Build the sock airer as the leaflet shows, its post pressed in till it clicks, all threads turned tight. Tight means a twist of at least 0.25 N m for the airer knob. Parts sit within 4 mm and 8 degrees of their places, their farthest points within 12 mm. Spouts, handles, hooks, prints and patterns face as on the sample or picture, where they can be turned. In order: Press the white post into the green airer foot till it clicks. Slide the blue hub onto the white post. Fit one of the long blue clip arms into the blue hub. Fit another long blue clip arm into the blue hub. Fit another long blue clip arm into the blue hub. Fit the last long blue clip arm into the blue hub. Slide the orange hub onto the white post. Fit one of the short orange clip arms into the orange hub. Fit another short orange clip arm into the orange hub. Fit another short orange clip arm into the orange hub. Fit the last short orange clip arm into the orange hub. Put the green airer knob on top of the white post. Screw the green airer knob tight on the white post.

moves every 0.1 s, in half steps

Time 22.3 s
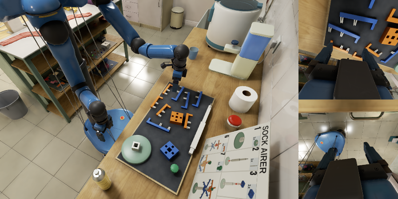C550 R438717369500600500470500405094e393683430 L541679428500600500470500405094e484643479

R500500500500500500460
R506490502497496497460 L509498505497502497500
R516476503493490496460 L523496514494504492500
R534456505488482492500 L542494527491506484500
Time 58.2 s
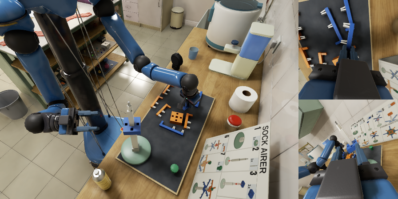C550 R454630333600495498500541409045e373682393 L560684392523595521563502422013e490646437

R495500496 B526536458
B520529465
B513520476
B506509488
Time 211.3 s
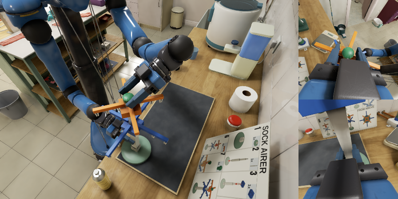C550 R485674336584527452450500413026e383682419 L481602335428554457449501586053e494610421

L502500494500448500500
L504500495499436502500
L506498496499428502500
L508498496500424500500
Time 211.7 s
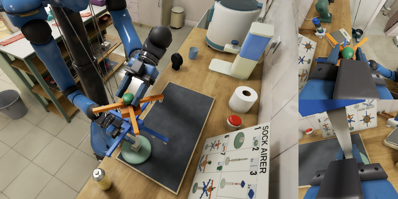C550 R485674336584527452450500413026e383682419 L482603334458554427414501550053e488629425

L508498496500422500500
L507498498500420500500
L509498499500418500500
L511500499500418500500
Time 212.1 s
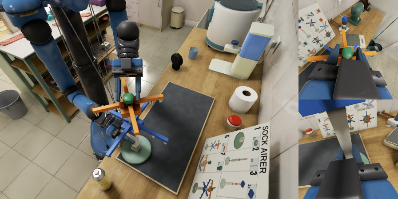C550 R485674336584527452450500413026e384682419 L484602334508553416400500491053e473638425

L510500501501418498500
L509498503501420498500
L508500503500420500500
L507500504500418500500
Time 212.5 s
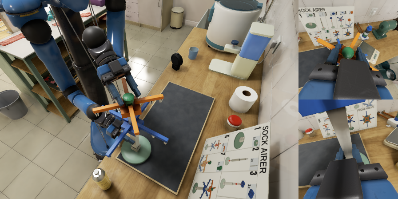C550 R485674336584527452450500413026e384682419 L486603335550553432419500441053e456636422

L506498506503418499500
L504500508503422499500
L504500508500428500500
L504498508500438500500
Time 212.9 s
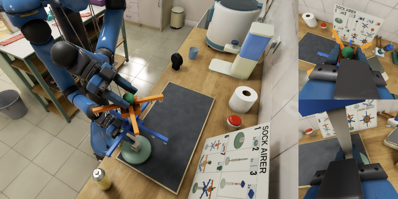C550 R485674336584527452450500413026e384682419 L487603336580553472467500406053e446620415

L502498507500448500476
L501500504500460500500
L501500504500470500500
L501500503500484500500
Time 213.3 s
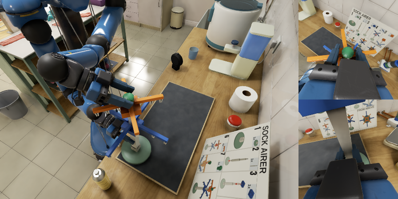C550 R485674336584527452450500413026e383682419 L487602337585553501501500400047e445601411

hold
L500502500501508503500
L501502498501516503500
L501502496500528500500
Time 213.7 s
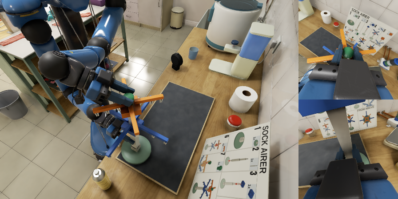C550 R485674336584527452450500413026e383682419 L487602337584553494493500400035e445604412

L499502496500542500493
L499502496500550500504
L500502494500560500500
L498502493502568501500
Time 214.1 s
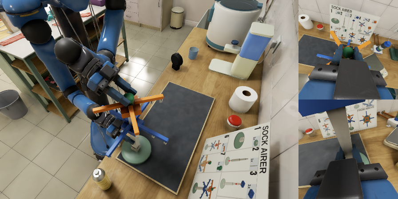C550 R485674336584527452450500413026e383682419 L487602336577553466459500409035e447623416

L496502492500572500500
L496502492500572500500
L496502492500572500500
L494502494500572500500
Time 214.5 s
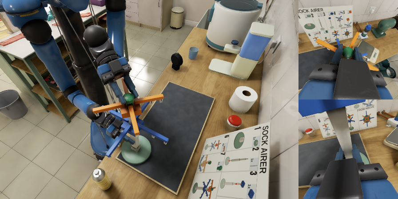C550 R485674336583527452450500413026e384682419 L485602334543554427414500449035e456636422

L493502496500572500500
L493502496500572500500
L493502496500572500500
L492502497500572500500
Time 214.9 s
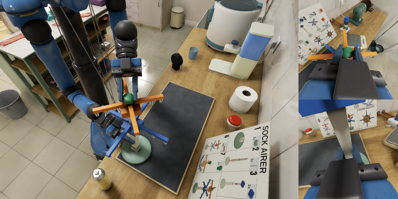C550 R485674336583527452450500413026e384682419 L484602334499554416400500501035e472638425

L492502499500572500500
L492502499500572500500
L491502501500572500500
L491502501500574500500
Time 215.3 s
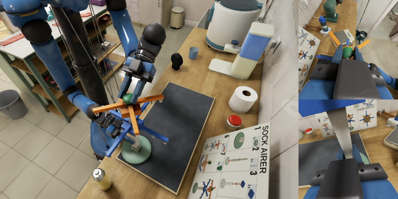C550 R485674336583527452450500413026e384682419 L482602334456553428414500552035e485632426

L492502504500576500500
L494500504500572500500
L496500505500562500500
L498500506498554499500
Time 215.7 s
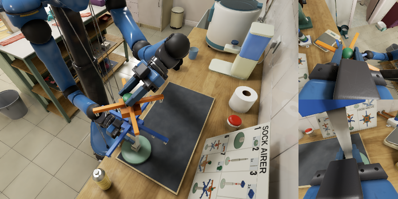C550 R485674336583527452450500413026e384682419 L480602335427553457449500586036e493615422

L500500506498544499500
L501500504501532498500
L501500503501518498500
hold
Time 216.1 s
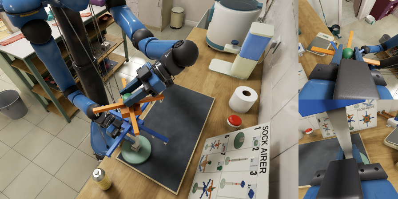C550 R485674336583527452450500413026e384682419 L480602336420553471466500594035e494599420

hold
L501500503500502500500
R502500501499500497521 L499500502500500500518
hold
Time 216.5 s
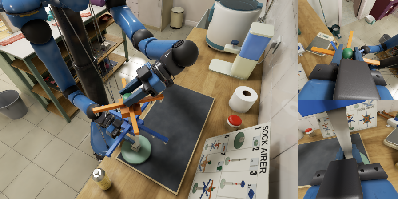C550 R485674336583527452450500413026e384682419 L480602336420553471466501594037e494600420

hold
hold
hold
hold
R496498501 L501498503
